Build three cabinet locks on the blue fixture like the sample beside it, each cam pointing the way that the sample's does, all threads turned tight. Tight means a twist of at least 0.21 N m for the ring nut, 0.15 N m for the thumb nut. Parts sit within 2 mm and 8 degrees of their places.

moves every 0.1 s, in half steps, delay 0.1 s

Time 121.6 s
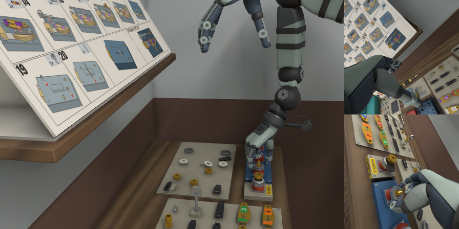C520 R557619461500600500411500455023t513515604i513564605m505536562r492534555e581505482 L527523389500600500600500492081t513510603i518411604m503411605r489410602e602460339

R503498497500452500500t500504500i500496500
Rt500503500i500496500
Rt500503500i500496500
Rt500501500i500498500
R501498499t501507498i501492498m500500498r500500499
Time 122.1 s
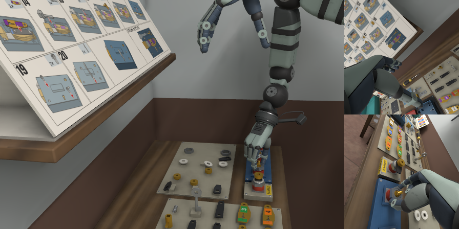C520 R557619461500600500429500430017t512519604i513560605m505536562r492534555e580505481 L527523389500600500600500492081t513510603i518411604m503411605r489410602e603460339

Rt501514497i502485496m500500497r500500497
R501498499500516500500t501516496i502483495
R503500497501556501500t501517496i502483495m500500497
R503500497501588501500i502483495m500500497r500500498
R504500499500594500500r500500498
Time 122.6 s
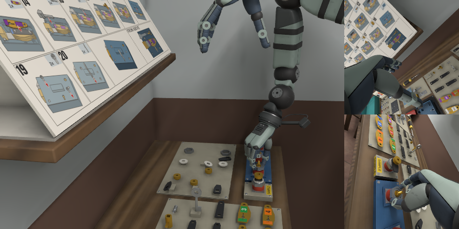C520 R557619461500600500412500452014t512521604i513558605m506536559r492534552e581505482 L527523389500600500600500492081t513510603i518411604m503411605r489410602e603460339

R504502499501588499500t503517495m500500497r500500498e480498472
R504502499501572499500
R504500499500556500500m500500497r500500498
R504502499500550500500
R504502499500548500500
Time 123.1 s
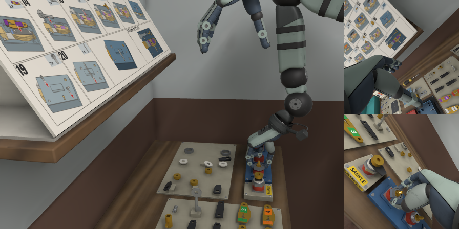C520 R557619461500600499402500520014t512522604i513559605m506536555r492534550e576504475 L527523389500600500600500492081t513510603i518411604m503411605r489410602e603460339

R503500497501548499500m500501499r500501498
R503500497501550499500
R503500497501550499500
R503500497500552500500
R501500499500566500500t503515496m500501499r499501499
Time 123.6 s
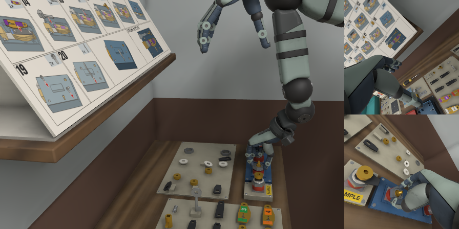C520 R557619461500600500421500561014t512522604i513559605m506537553r492535547e568505455 L527523389500600500600500492081t513510603i518411604m503411605r489410602e603460339

R501502499501588499500
R501502499501600499500e492514474
R503500497501604499500
R501502499501606499500
R501502499499606499500
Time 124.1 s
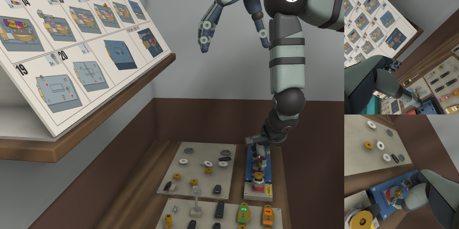C520 R557620461500600500493500600015t513522604i513559605m506538552r491536546e565509445 L527523389500600500600500492081t513510603i518411604m503411605r489410602e602459339

R503500497499606499500
R503502497499606499500
R501502499500604500500
R501500499500604500500
R503502497500604500500
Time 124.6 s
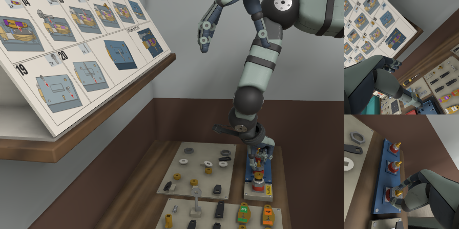C520 R556620461500600501580500561015t513522604i513559605m506538552r491536546e565515453 L527523389500600500600500492081t513510603i518411604m503411605r489410602e603459339

R503502497500602500500
R501500499499602501500
R501502499499602501500t500516496
R503500500499578499500t500507498i501492498
R501498499500538500500t500501500i500501500
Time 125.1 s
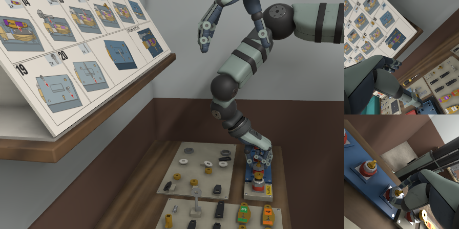C520 R556620461500600500595500470015t513521604i513558605m506538552r491536546e571523473 L527523389500600500600500492081t513510603i518411604m503411605r489410602e603459339

R501500496500484500500t501500500
R501500496499432501500t501499500i500501500
R501498496500404500500
R503496497501396501500t500499500i500501500
R504498499501396501500t500496500i500504500
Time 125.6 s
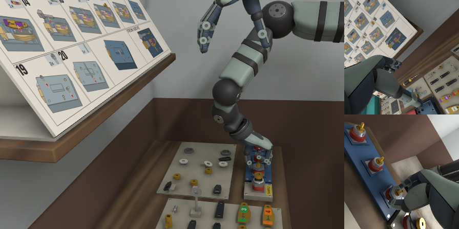C520 R556620460500600500599500513019t514519604i513561605m506538552r491536546e568521466 L526523389500600500600500492081t513510603i518411604m503411605r489410602e603459339

R503498500500394500500t500496500
R501498501500396500500
R503498500500396500500t500498500m500499502r500499502e497474458
R503498497500396500500t499499500m500498506r501498505
R503498497500396500500m500499507r501498507
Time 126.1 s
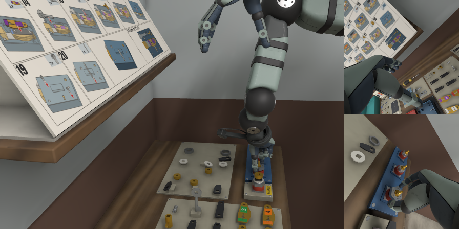C520 R557620461500600500552500585024t514515604i513565605m506538553r491536547e565513450 L527523389500600500600500492081t513510603i518411604m503411605r489410602e603459339

R503498500500398503500m500499506
R501498499499398501500m500500505r500500504
R500498500499398501500
R500500500499396501500r500500502e505494528
R501498499501410501500
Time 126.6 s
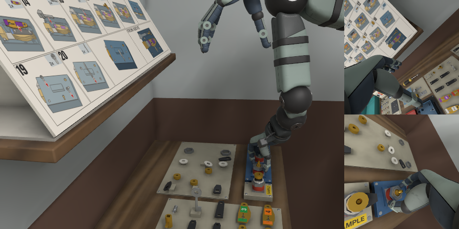C520 R557620461501600500450501586024t513514604i513565605m506536562r492534554e565508445 L527523389500600500600500492081t513510603i518411604m503411605r489410602e603460339

R501498499501432501500e510488544
R501498499499446501500
R501498499499450501500e525482571
R503498500500450500500
R501500499500452500500
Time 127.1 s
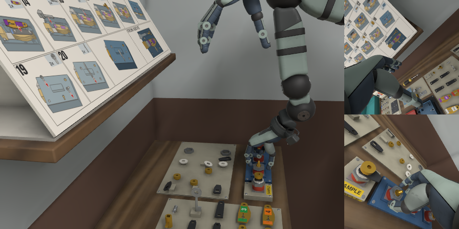C520 R557620461500600500410500543024t513514604i513565605m506536562r492534555e569504459 L527523389500600500600500492081t513510603i518411604m503411605r489410602e603460339

R500498497500452500500
R500498497500452500500
R500498497500448500500
R500498497500432500500
R500498497499416501500t500501500
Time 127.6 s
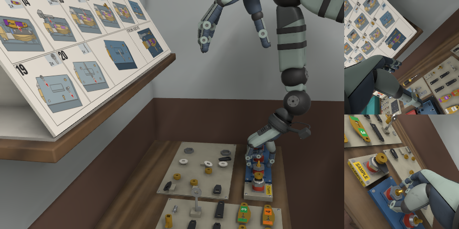C520 R557619461501600500400501497024t513514604i513565605m506536562r492534555e578504477 L527523389500600500600500492081t513510603i518411604m503411605r489410602e603460339

R500498497499406501500t500504500i500496500
R500498497499400501500t500505500
R500498497500430500500i500496500
R503498497500472500500t500504500i500496500
Ri500496500
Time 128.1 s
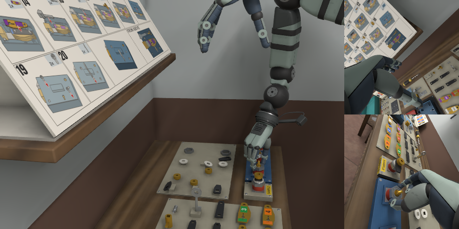C520 R557619461500600500428500430018t513519604i513561605m506536562r492534555e580505481 L527523389500600500600500492081t513510603i518411604m503411605r489410602e603460339

Rt500504499i501495499
Rt501511497i502489497m500500498r500500498
Rt501517495i502483495m500500497
R501498499500516500500r500500497
R501500499500556500500t502517495i502483495m500500497
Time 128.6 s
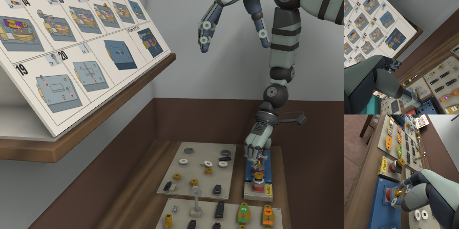C520 R557619461500600500428500431014t513521604i513559605m506537560r492534554e580506482 L527523389500600500600500492081t513510603i518411604m503411605r489410602e603460339

R503500497500588500500m500500497r500500498
R503500497503594500500r500500498
R503502497501588499500t502516496m500500497r500500498e482498476
R503502497500572500500
R503500497500556500500m500500498r500500498
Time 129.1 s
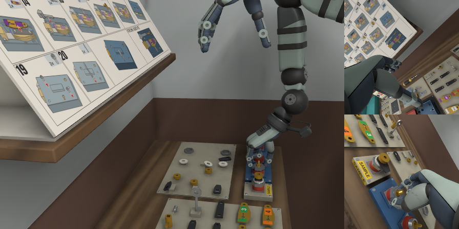C520 R557620461500600500400500500014t512522604i513559605m506537556r492534551e580505480 L527522389500600500600500492081t513510603i518411604m503411605r489410602e603460339

R504500499500548500500m500500498r500500498
R503502497501548499500
R503502497501548499500
R503500497500550500500m500501499r500501499
R503500497500552500500
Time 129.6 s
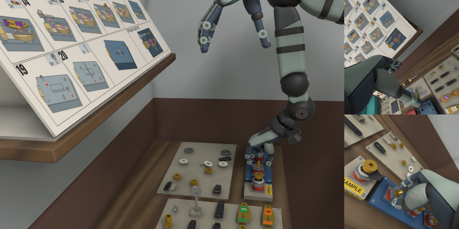C520 R557620461500600499409500541014t512522604i513559605m506537554r492534549e571504464 L527523389500600500600500492081t513510603i518411604m503411605r489410602e602459339

R503500497501552499500
R503500497501566499500
R503502497501586499500t504516495r500501499
R501502499501600499500
R503500497501606499500e494518494
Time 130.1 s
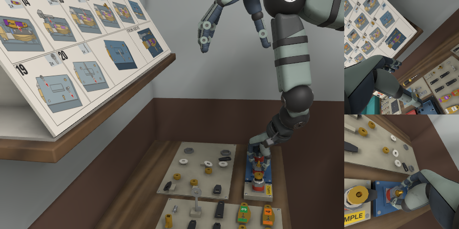C520 R557620461499600500455500590014t512522604i513559605m506538553r492535547e565508447 L527523389500600500600500492081t513510603i518411604m503411605r489410602e603459339

R503500497501608499500
R501502499500606497500
R501502499499606499500
R501500499500606500500
R503500497499604499500
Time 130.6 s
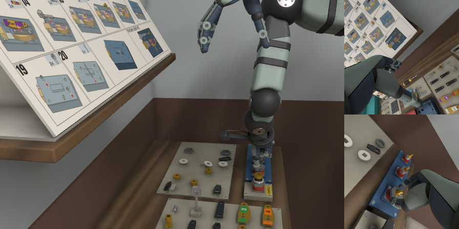C520 R556620461499600500550500586014t513522604i513559605m506538553r492536547e565513450 L527523389500600500600500492081t513510603i518411604m503411605r489410602e602459339

R501502499499604499500
R501500499499604499500
R501500499500604500500
R503502500500604500500
R503500500500602500500t501515496i501484496
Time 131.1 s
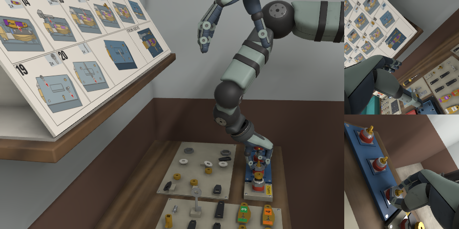C520 R556620460500600501600500506014t514522604i513559605m506538553r492536547e567521464 L527523389500600500600500492081t513510603i518411604m503411605r489410602e603459339

R503500500500576500500t501507498i501492498
R503500497500538500500t500501500i501500500
R503498497499484501500t501500500i501501500
R501498496499432501500t501500500i500501500
R501498496500404500500t501500500i500501500
